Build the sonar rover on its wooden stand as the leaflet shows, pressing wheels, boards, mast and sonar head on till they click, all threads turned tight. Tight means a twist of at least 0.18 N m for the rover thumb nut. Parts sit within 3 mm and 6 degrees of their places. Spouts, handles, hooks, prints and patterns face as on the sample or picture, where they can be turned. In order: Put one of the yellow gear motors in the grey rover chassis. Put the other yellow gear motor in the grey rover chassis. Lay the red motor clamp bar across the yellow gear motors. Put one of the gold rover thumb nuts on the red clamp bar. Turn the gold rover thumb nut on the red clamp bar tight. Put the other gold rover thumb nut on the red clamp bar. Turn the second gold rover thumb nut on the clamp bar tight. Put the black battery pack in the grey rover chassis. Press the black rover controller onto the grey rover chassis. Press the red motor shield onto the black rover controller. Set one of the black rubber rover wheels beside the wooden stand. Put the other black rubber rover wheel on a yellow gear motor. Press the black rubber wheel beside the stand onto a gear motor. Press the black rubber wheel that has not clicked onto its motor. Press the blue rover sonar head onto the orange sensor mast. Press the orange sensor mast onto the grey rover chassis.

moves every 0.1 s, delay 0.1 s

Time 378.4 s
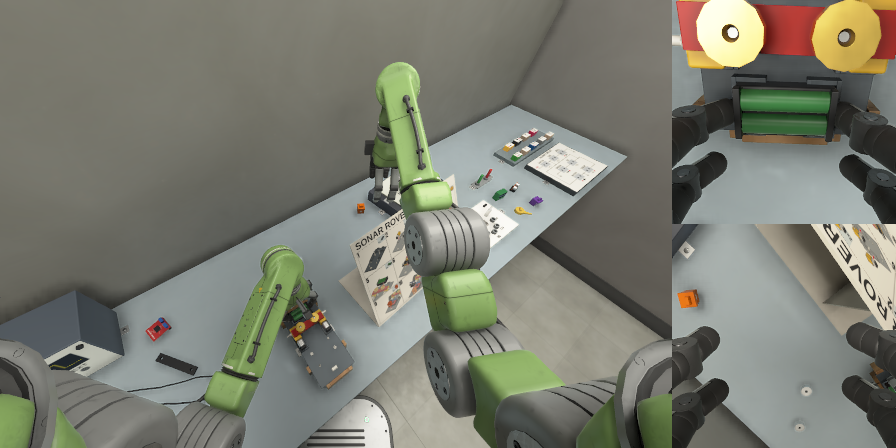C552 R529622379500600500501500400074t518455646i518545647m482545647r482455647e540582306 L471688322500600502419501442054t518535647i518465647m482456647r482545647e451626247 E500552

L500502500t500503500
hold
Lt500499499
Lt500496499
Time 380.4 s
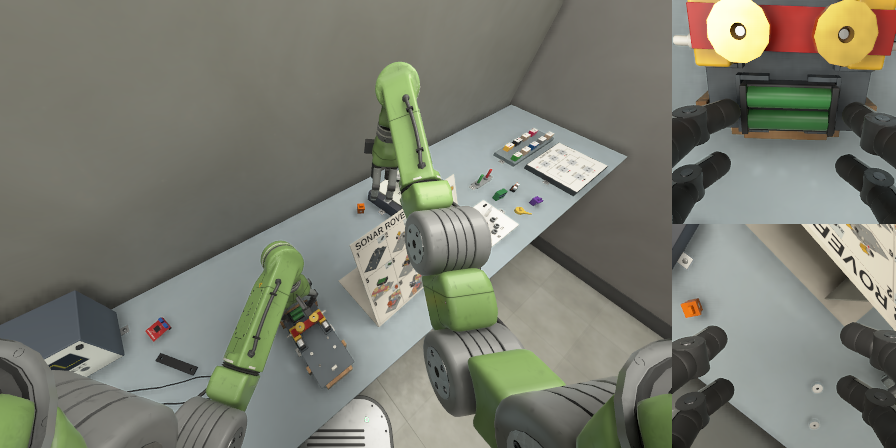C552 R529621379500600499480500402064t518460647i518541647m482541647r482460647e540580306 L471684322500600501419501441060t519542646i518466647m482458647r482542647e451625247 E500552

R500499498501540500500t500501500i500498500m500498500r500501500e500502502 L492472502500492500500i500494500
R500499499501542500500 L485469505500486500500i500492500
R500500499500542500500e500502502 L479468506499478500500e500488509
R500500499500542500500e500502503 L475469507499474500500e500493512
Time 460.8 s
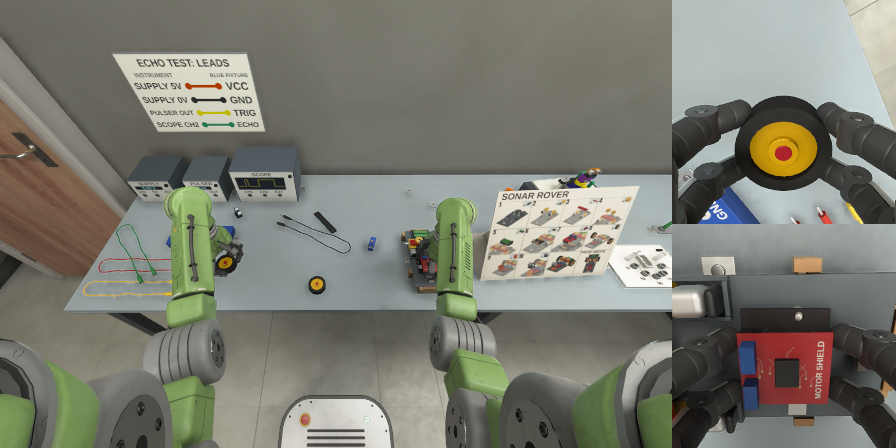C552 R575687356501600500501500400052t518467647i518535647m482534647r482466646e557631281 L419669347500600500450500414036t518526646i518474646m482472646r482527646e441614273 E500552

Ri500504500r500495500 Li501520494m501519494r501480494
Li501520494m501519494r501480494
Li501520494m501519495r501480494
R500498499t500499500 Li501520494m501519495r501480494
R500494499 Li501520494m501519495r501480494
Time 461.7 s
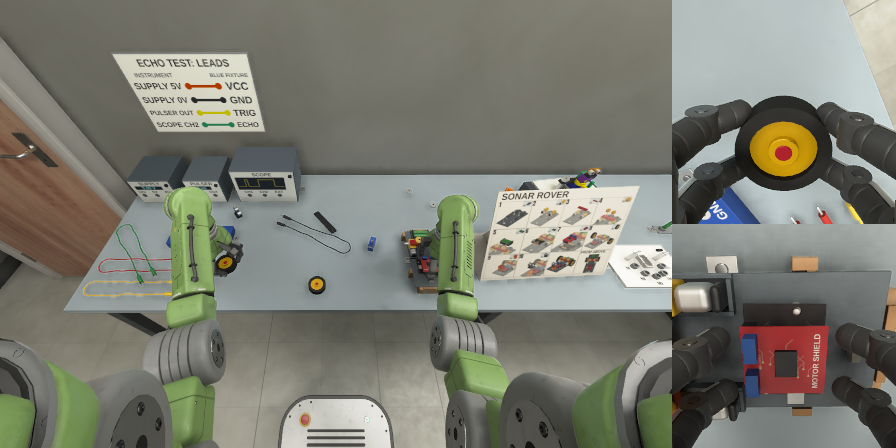C552 R575683356501600500501500400061t518461646i518539647m482539647r482462646e557630281 L419669346500600500450500414036t518526646i518474646m482473646r482527646e441614273 E500552

R500490499
hold
hold
R500499499
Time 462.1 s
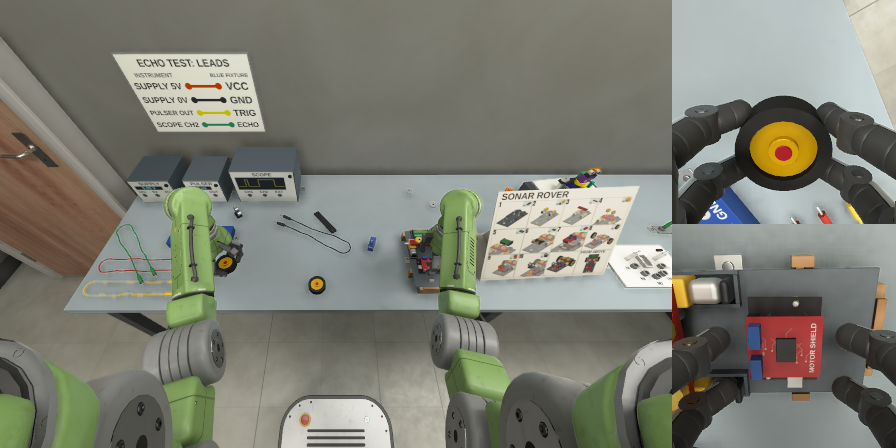C552 R574679356501600500501500400061t518461646i518539647m482539647r482462646e558629281 L419669347500600500450500414036t518526646i518474646m482473646r482527646e441614273 E500552

hold
Rt500509500i500491500m500491500r500509500
Rt500518502i500491502m500491502r500509503
Rt500517502i500491503m500491503
Rt500518500i500491502m500491502r500509502
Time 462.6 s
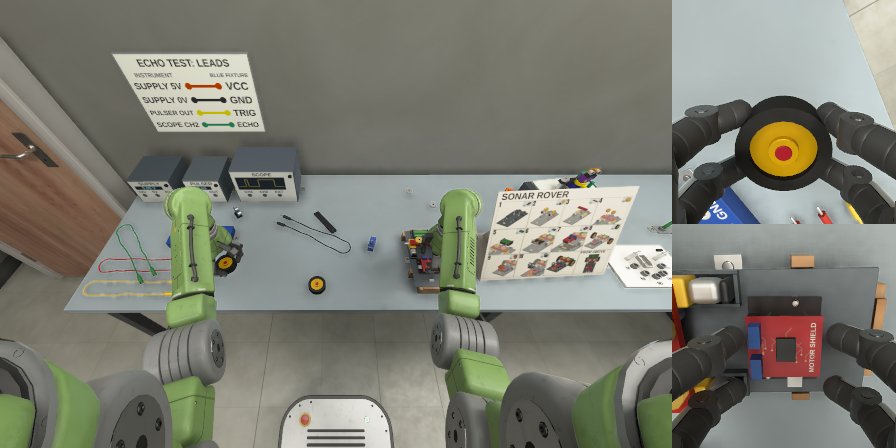C552 R574679356501600500501500400039t518476648i518531648m482531648r482469649e558629281 L419669347500600500450500414036t518526646i518474646m482473646r482527646e441614273 E500552

Rt500516498i500488500m500488500r500512500
Ri500487499m500487499r500513499
Ri500487498m500486498r500513498
Ri500487498m500487498r500513498
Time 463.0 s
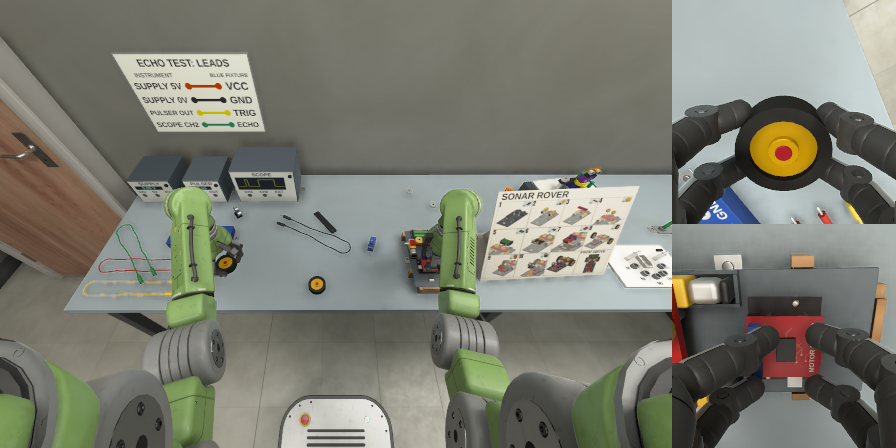C552 R574679356501600500501500400010t518492646i518517648m482517648r482483648e558629281 L419669347500600500450500414036t518526646i518474646m482473646r482527646e441614273 E500552

hold
hold
hold
hold
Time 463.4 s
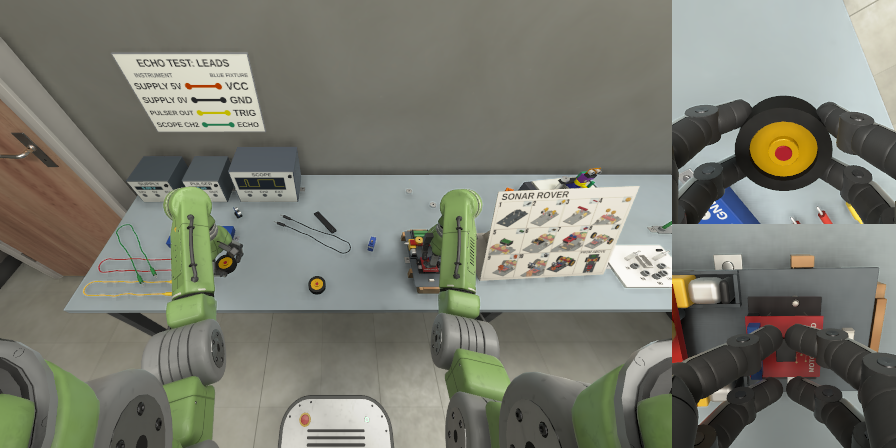C552 R574679356501600500501500400000t518492646i518508647m482508647r482492647e558629281 L419669347500600500450500414036t518526646i518474646m482473646r482527646e441614273 E500552

R500505498500500501500
R501510497
R501511496
R500508497
R499507497
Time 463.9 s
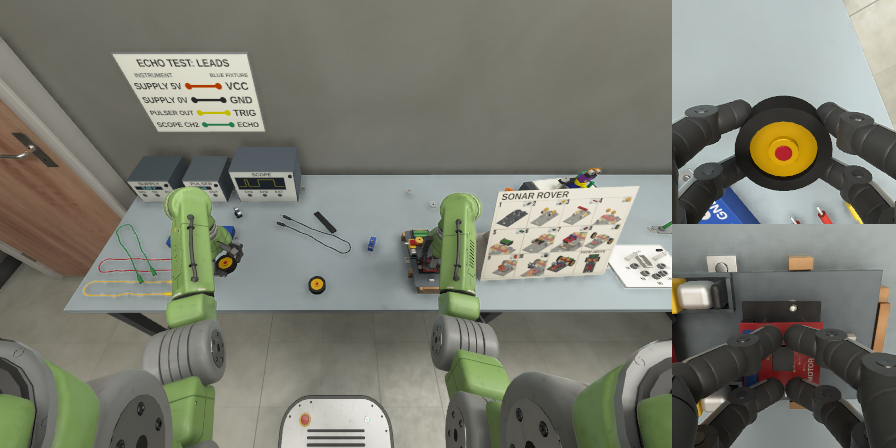C552 R575682355500600500501500400000t518492646i518508647m482508647r482493646e558630280 L419669347500600500450500414036t518526646i518474646m482473646r482527646e441614273 E500552

R499509497
R499512497r500499501
R499515496t500500501i500502501m500501501r500498501
R499518496
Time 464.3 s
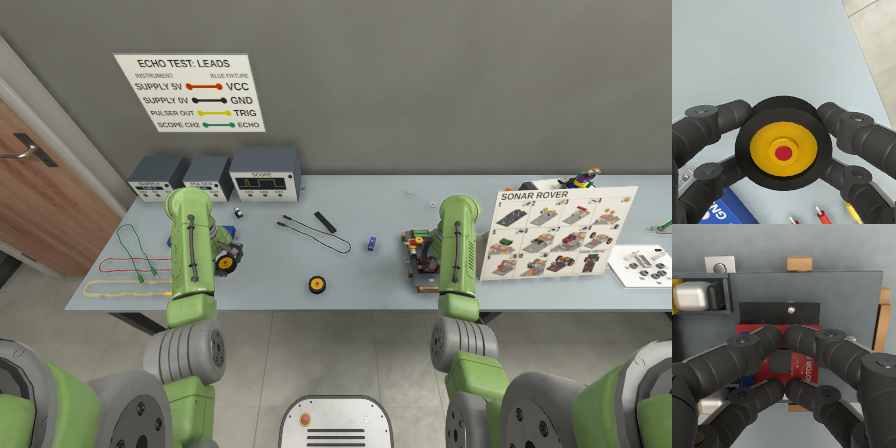C552 R575683356500600501501501400000t518492646i518508646m482508646r482492646e558630281 L419669347500600500450500414036t518526646i518474646m482473646r482527646e442614274 E500552

R499521495i500502502
Rt500499502i500502502m500501502r500497502
R499521495
hold
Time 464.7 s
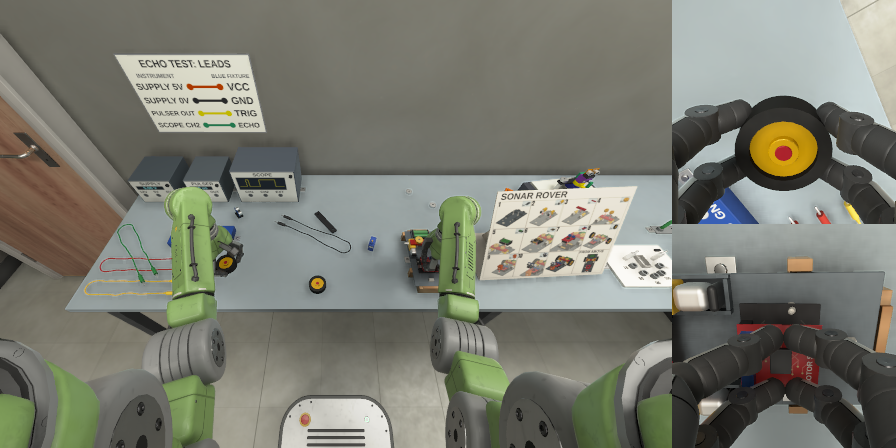C552 R575683357501600503501503400000t518493647i518508646m482508646r482493646e558631282 L419669348500600500450500414036t518526646i518474646m482473646r482527646e442614275 E500552

hold
R499516496
R499510498
R500502500
R500494501t500499499i500501500m500501500r500499500
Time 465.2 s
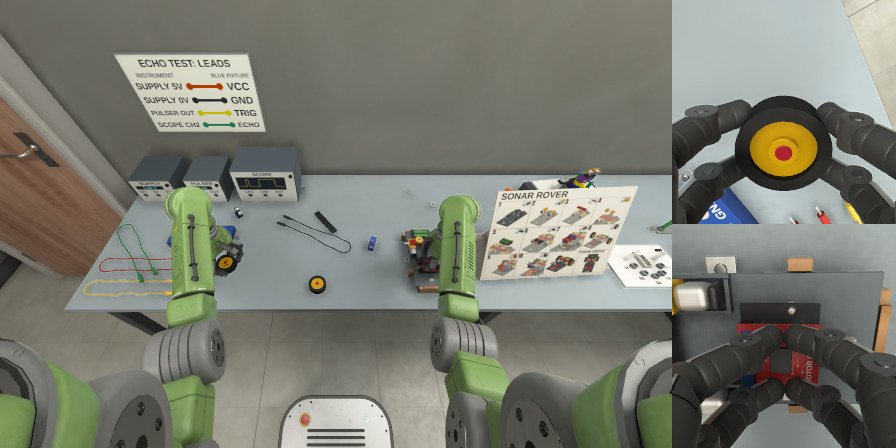C552 R575683356501600501502501400000t518493647i518508647m482508647r482492647e558630281 L419669347500600500450500414036t518526646i518474646m482473646r482527646e442614274 E500552

R501489502t500498498i500501499
R500487502i500500499m500500499r500499499
R500492499t500500499
Rt500501501
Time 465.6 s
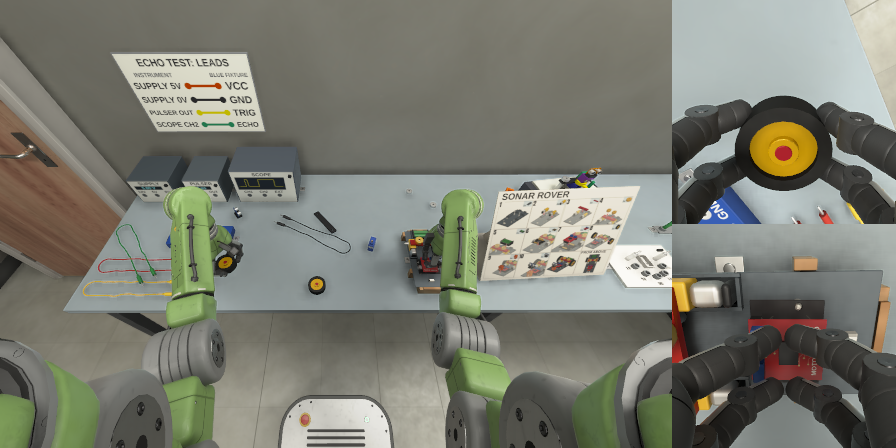C552 R575679356500600500501500400001t518491646i518509646m482508647r482492646e558628281 L419669346500600500450500414036t518526646i518474646m482473646r482527646e441613273 E500552

Ri500499500r500500501
hold
R500498500t500496500i500503500m500504500r500497500 L502500500
R499492500500500502500t500490500i500509500m500509500r500491500 L510501500500503499500
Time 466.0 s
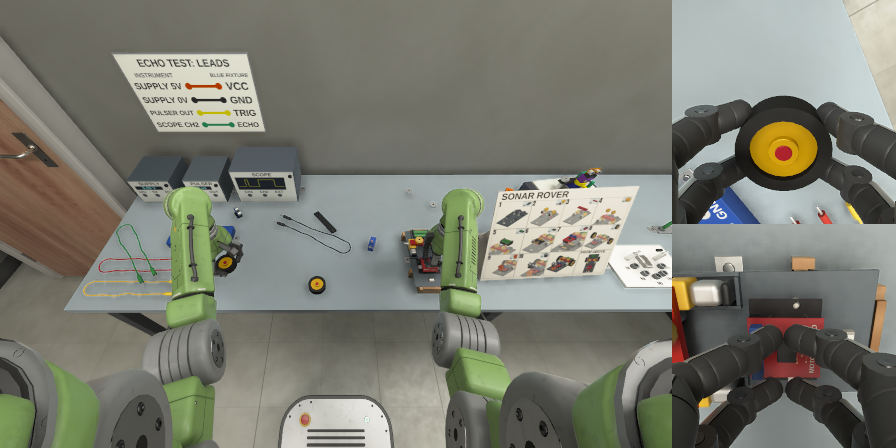C552 R575679356500600500501500400001t518491647i518508646m482509646r482491647e558628282 L419669347500600500450500414036t518526646i518474646m482473646r482527646e441614273 E500552

R495484501501501505500t500486500i500515500m500514500r500486500 L521501500499507498500
R484480500502503511500t500483500i500518500m500517500r500483500 L536502501499513496500
R472480498503504516500t500483500i500519500m500518500r500482500 L548503502499518495500
R461485495504505520500t500482500i500519500m500519500r500481500 L554505502499524493500
